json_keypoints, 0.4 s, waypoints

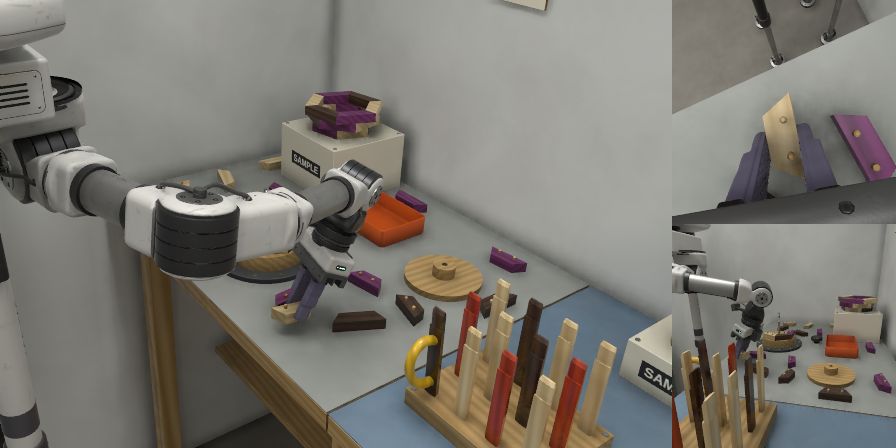R 545 -216 902, -41 8 -91, 20 98 0, 25. Base. Camera -29 -1026 1587, 55 69 -47, 80 -60 5
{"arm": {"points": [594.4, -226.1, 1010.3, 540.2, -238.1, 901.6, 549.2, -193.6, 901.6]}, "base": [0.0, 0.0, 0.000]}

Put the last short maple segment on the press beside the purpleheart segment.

{"arm": {"points": [700.3, -128.8, 1069.8, 648.7, -121.2, 961.3, 655.5, -102.3, 961.2]}}
